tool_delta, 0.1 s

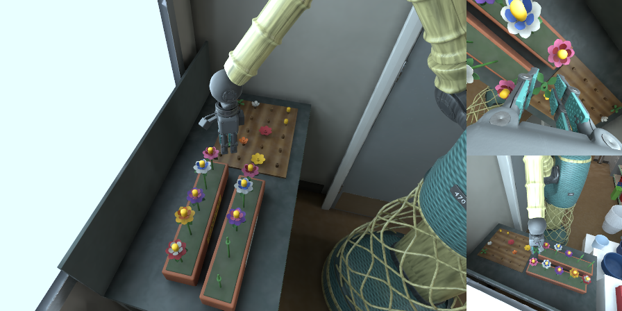R -29 687 608, -1 100 1, -16 -2 99, 32. Base. Camera 912, -1 78 63, 100 2 0

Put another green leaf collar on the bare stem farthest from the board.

R512447486501500493497 B500500500
